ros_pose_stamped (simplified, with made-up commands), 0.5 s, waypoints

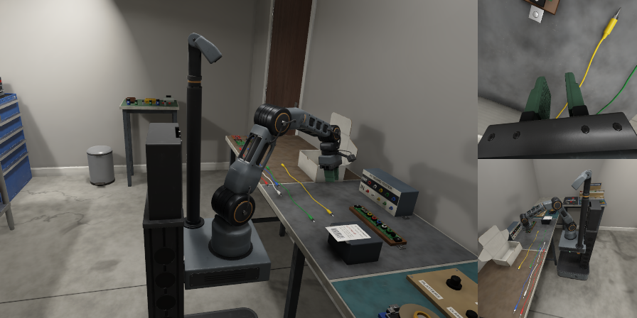R 515 166 105, 14 -19 -97, -83 -56 -1, 24. Base. Camera -145 -886 598, 22 91 -35, 98 -21 6
pose: {position: {x: 0.5149, y: 0.1657, z: 0.1045}, orientation: {x: 0.876, y: -0.466, z: 0.110, w: 0.052}}
gripper: {position: 0.0243}
base: {forward: 0.0000, left: 0.0000, turn_left: 0.000}

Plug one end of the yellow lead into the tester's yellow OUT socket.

pose: {position: {x: 0.4638, y: 0.0631, z: 0.0806}, orientation: {x: 0.707, y: -0.697, z: 0.088, w: 0.082}}
